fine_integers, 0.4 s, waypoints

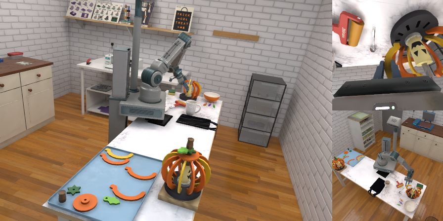R 360 461 127, 65 -4 -76, 12 99 5, 19. Base. Camera 138 -1582 738, 3 92 -38, 99 2 11
35967,46068,12703,1726,24320,115,1887,0,0,0

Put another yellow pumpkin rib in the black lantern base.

36287,46639,12019,1723,24318,109,0,0,0,-8
